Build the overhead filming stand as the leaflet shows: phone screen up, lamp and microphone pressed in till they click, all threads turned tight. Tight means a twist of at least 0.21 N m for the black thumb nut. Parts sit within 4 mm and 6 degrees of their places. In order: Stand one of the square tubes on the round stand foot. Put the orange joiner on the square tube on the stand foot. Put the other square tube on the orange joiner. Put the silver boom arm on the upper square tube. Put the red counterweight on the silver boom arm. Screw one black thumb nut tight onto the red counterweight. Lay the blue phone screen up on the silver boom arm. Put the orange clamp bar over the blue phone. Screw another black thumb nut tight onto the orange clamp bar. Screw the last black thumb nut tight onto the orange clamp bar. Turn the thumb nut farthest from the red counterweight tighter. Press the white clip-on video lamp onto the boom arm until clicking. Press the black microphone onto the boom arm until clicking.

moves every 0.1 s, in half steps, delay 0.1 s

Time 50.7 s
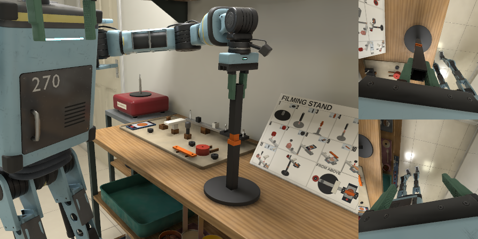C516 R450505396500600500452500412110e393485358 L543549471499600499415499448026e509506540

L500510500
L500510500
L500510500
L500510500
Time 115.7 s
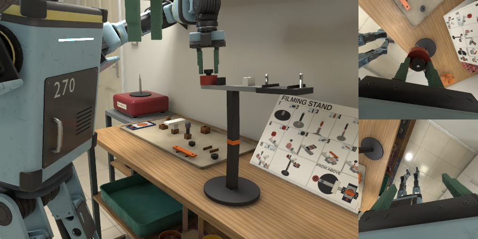C516 R487505390500600500477500403110e443485338 L525534503505599489599494486039e485485577

L500500500498470503500
hold
L500500500500500500485
hold
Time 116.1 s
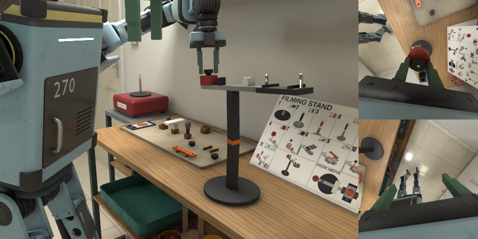C516 R487505390500600500477500403110e443485338 L525534503505599489599496510037e485484576

hold
hold
L500500500500504500500
L500500500502538497500
L500500500505580491500
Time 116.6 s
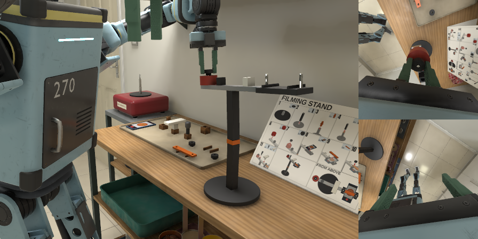C516 R487505390500600500477500403110e443485338 L525534503505599489600496509029e485484576

L500500500506604490500e505510499
L500500500507610488500
L500500500505610487500
L500500500504610489500e502508501
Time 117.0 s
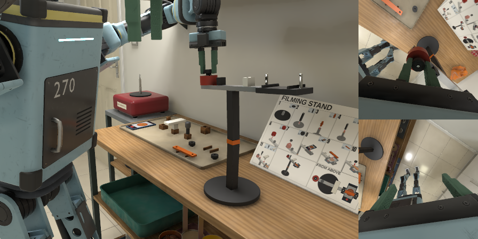C516 R487505390500600500477500403110e443485338 L525534503505599490582490443029e486487576

L500500500504610489500
L501500498504610489500
L500500500505610487500
L500500500505610487500e502506501
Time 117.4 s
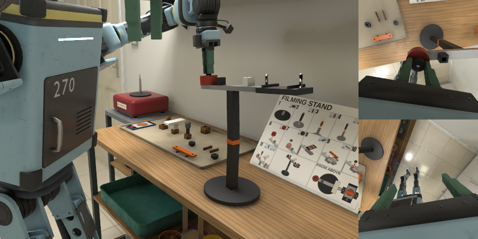C516 R487505390500600500477500403110e443485339 L525534503505599489514489402029e486489577

L500500500506610490500
L500500500506610490500
L500500500506610490500
L500500500504610489500e502508501
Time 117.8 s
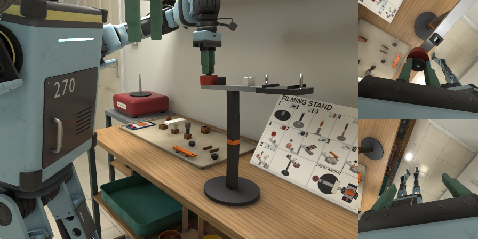C516 R487505390500600500477500403110e443485339 L525534503505599489437495423029e487491577

L500500500504610489500
L498500499505612487500
L498500499507612488500e503506499
L500500500507610488500
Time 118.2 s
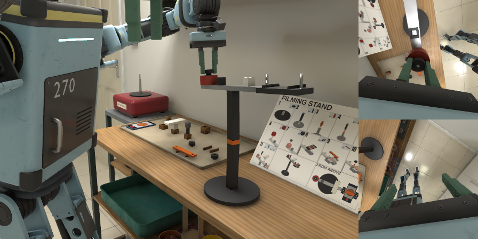C516 R487505390500600500477500403110e443485338 L525534502505599489400504494029e488494577

L500500500506610490500
L500500500506610490500e502508501
L500500500505610487500
L500500500505610487500
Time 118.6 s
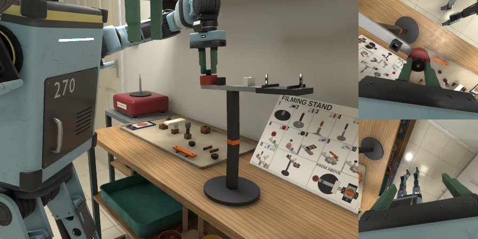C516 R487504390500600500477500403110e443485338 L525534502505599489428511569029e488495577

L500500500506610490500e502508501
L500500500506610490500
L500500500504610489500e500504500
L500500500504612489500
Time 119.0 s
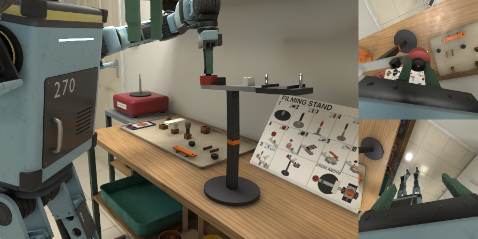C516 R487505390500600500477500403110e443485339 L525534502505599490512510599029e489497576

L500500500504612489500
L500500500504608489500e502506501
L500500500504572493500
L498500499502530497500
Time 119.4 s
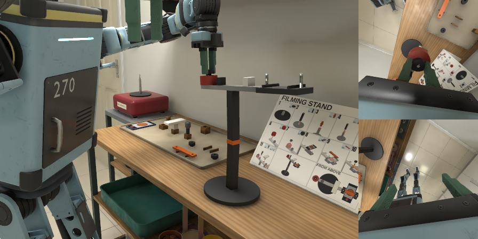C516 R487505390500600500477500403110e443485339 L526535503505599489575504566029e489498576

hold
hold
L500500500500500500510
hold
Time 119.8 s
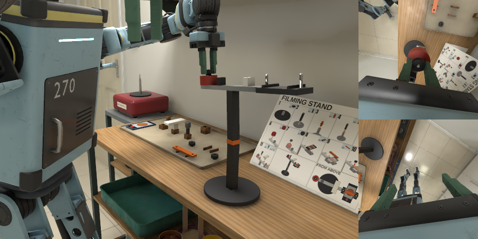C516 R487504390500600500477500403110e443485338 L525535502505599489583502556029e490498576

hold
hold
L500500500499496502500
L500500500497466505500
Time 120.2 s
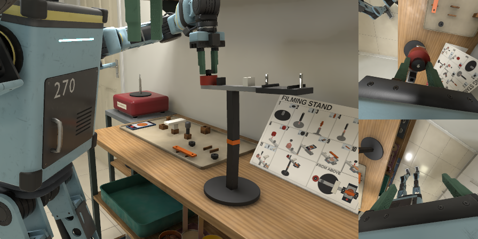C516 R487505390500600500477500403110e443485338 L525534502505599489583502556039e490498576

L500500500496426507500
L500500500495404509500e496492502
L500500500494398510500
L500498500494398510500
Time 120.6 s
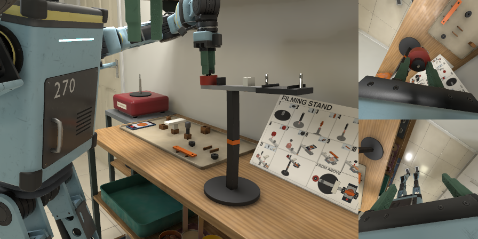C516 R487505390500600500477500403110e443485338 L525534502505599489541508591039e489498576

L500500500494398510500e497492501
L500500500494398510500
L500500500494398510500
L500500500495398513500e497490501
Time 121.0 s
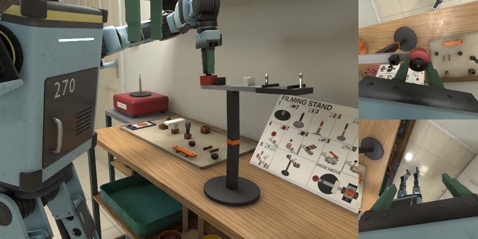C516 R487505390500600500477500403110e443485338 L525534502505599489467512593039e489496577

L500500500495398513500
L500500500494398510500
L500500500494398510500e496490500
L500500500494398510500
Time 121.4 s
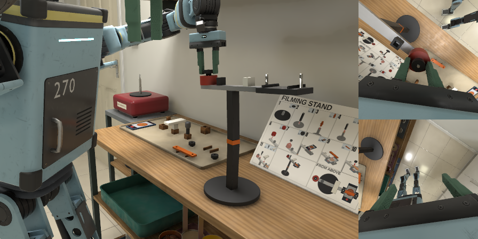C516 R487505390500600500477500403110e443485338 L525535502505599489411509544039e488495577

L500500500496398511500
L500504500496398511500
L501500498494398510500e497488501
L500498500494398510500
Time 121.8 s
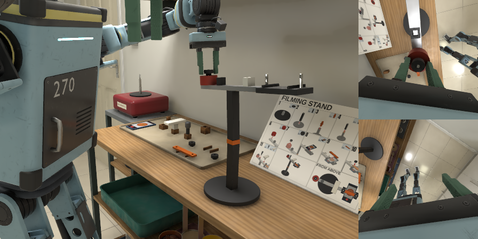C516 R487505390500600500477500403110e443485339 L525535502505599489405502470039e488493577

L499498502494398510500
L500498500494398510500e496488500
L500500500493398512500
L500500500493398512500
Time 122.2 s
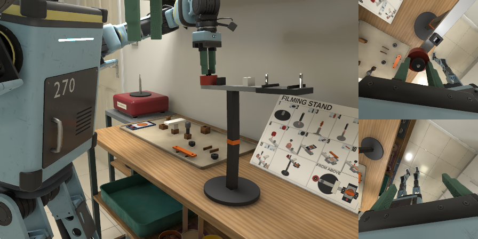C516 R487504390500600500477500403110e443485338 L525534502505599489452493413039e487491577

L500502500496398511500
L500500500496398511500e497486498
L500500500494400510500
L500498500496432507500
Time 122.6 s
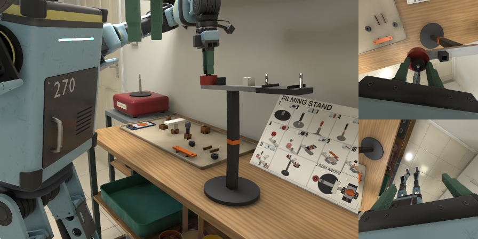C516 R487505390500600500477500403110e443485339 L525534503505599489526489404039e487489577

L500500500498472503500
hold
L500500500500500500461
hold
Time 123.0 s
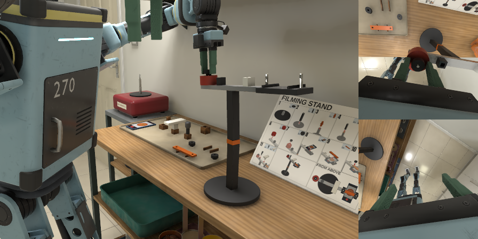C516 R487505390500600500477500403110e443485339 L526534502505599489546488412039e486488577

hold
hold
L500500500500504500500
L500500500500534496500
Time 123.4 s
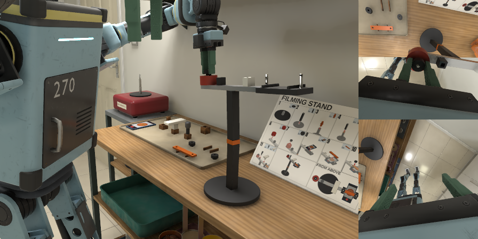C516 R487505390500600500477500403110e443485339 L525534503505599489546488412029e486488577

L500500500502572492500
L501500498504594489500e502506501
L501500498504600489500
L500500500504600489500
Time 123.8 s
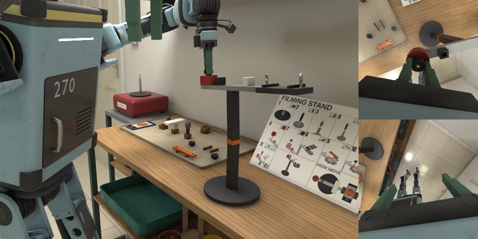C516 R487505390500600500477500403110e443485339 L525535503505599489494490401029e487489577

L500500500504600489500e502508501
L500500500503600490500
L498500499505600491500
L498500499506600490500e502506501
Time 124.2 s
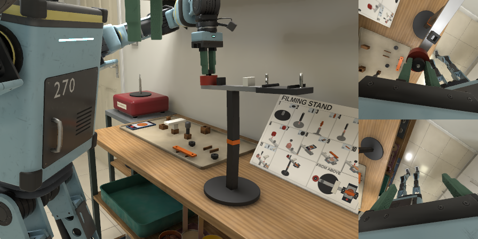C516 R487505390500600500477500403110e443485338 L526535503505599489428496431029e487491577

L498500499504600489500
L500500500505598491500
L500500500505598491500e503508499
L500500500504580493500
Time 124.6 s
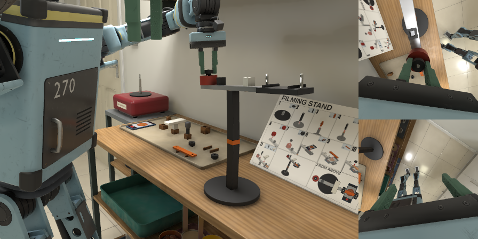C516 R487504390500600500477500403110e443485338 L525535502505599489400505498029e488493577

L500500500503558495500
L500500500502546497500
L500500500502542497500
L498500499502542497500
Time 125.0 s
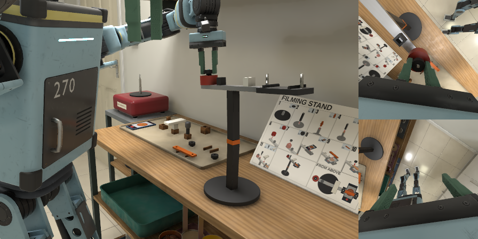C516 R487505390500600500477500403110e443485338 L526535502505599489409509540029e488494577

L498500499502542497500e499500502
L500500500502542497500
L500500500502540497500
L500500500502540497500
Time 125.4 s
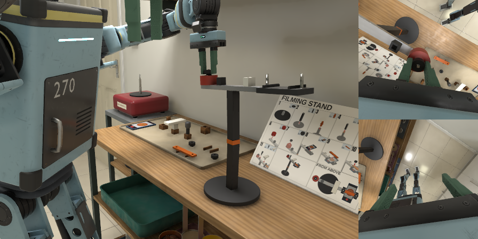C516 R487505390500600500477500403110e443485338 L526535502505599489426511566029e488495577

L500500500502542497500
L500500500502542497500
L500500500502542497500e499500502
L498500499502542497500
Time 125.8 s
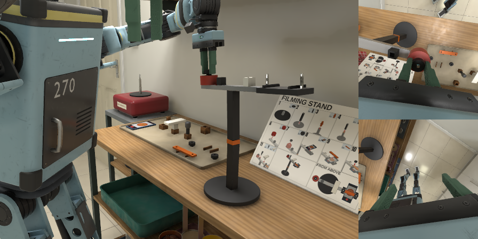C516 R487505390500600500477500403110e443485338 L526535502505599489450512586029e489496577

L498500499502542497500
L498500499502542497500
L500500500502542497500
L500500500502534497500
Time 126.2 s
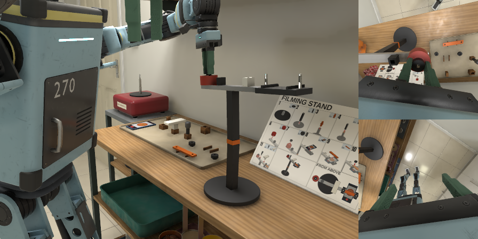C516 R487505390500600500477500403110e443485338 L525535502505599489479511597029e489496576

L500500500501522498500
L500500500499492502500
L500500500499486502500
hold
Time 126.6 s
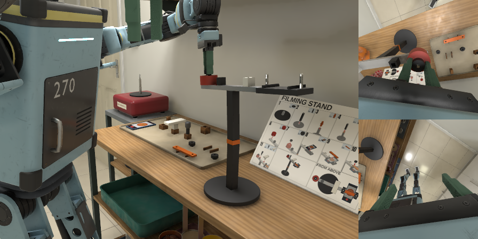C516 R487505390500600500477500403110e443485338 L525535502504599489485511598029e489497576

hold
hold
L500500500501510498500
L500500500502520497500
L498500499501516498500
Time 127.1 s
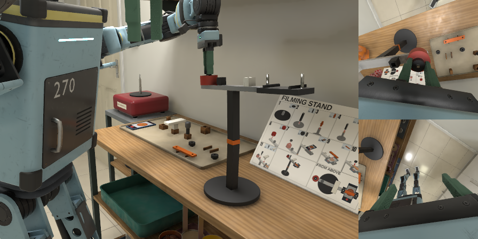C516 R487505390500600500477500403110e443485338 L526535502505599489487511599029e489497576

hold
hold
L500500500
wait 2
L500500500500508500500
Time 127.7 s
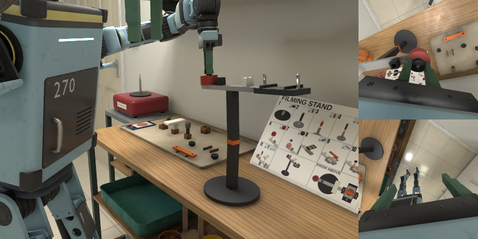C516 R487505390500600500477500403110e443485338 L525535502505599490494511599029e489497576

L500500500501512498500
hold
hold
hold
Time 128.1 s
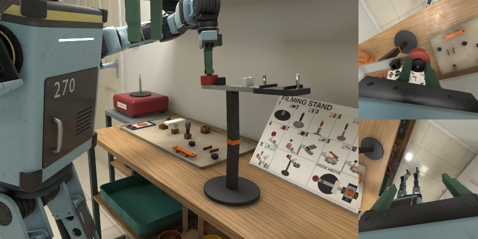C516 R487505390500600500477500403110e443485338 L526535502505599490498510599029e489497576

L500500500499496502500
L500500500499492502517
L500500500500494500500
hold
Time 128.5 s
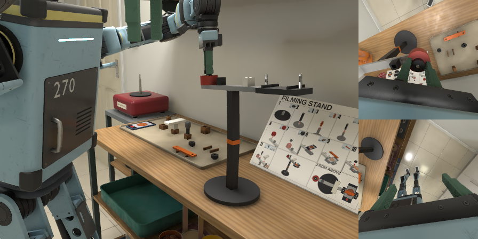C516 R487505390500600500477500403110e443485338 L525535502504599489494511599040e489498576

hold
L500496500
L499478502
L497458505500496500500
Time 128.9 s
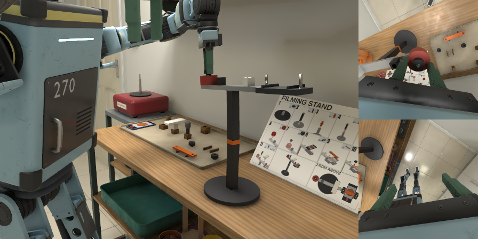C516 R487505390500600500477500403110e443485338 L525534502505599490494511599046e489497576

L498458508500484500500
L495468509500472500500e492478502
L494480515502464501500
L490484522502462501500
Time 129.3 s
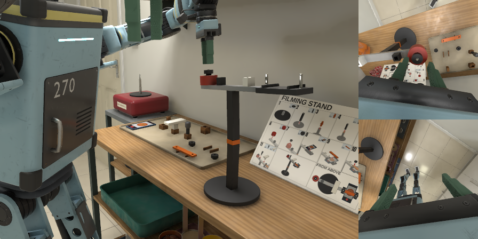C516 R487505390500600500477500403110e443485339 L525526504506599491480511597046e488494576

L487492527501462503500
L485494530499462502500
L484500535500464500500
L482504538502464501500
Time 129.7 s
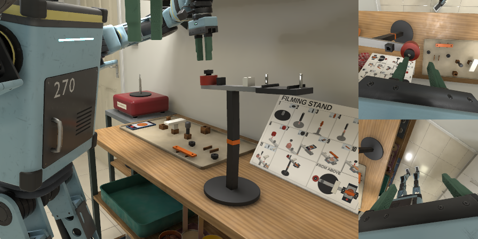C516 R487505390500600501477501403110e443485338 L521524511508599493450510586046e484493581

L479510541502462501500
L477512544502462501500
L477516547501464503500
L476520549499464502500
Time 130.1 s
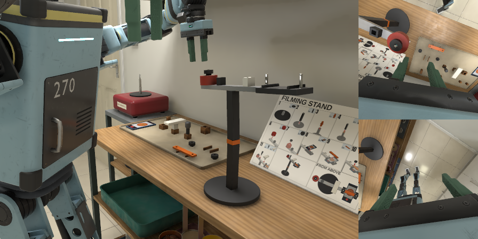C516 R487505390500600501477501403110e443485338 L517526519508600496431509571046e479495586

L475524550500464500500
L473524554502464501497
L473528554501462503500
L473530554501462503500
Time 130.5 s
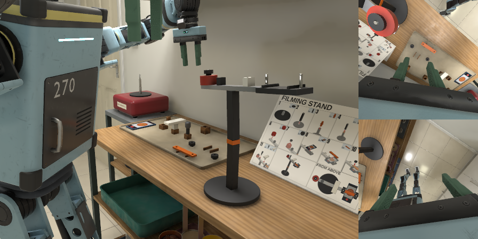C516 R487505390500600501477501403110e443485338 L512531531508600499414508550043e471500594

L472534556501464503500
L473534558499464502500
L473536558500462500500
L471538557502462501496
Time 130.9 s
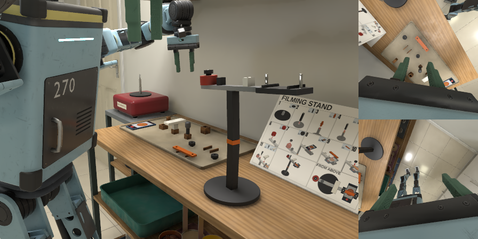C516 R487505390500600501477501403110e443485338 L507538543507600500403507524043e459506601

L471540557501464503500
L471540557499464502496
L471542557499462502500
L471542557500462500500e435530513
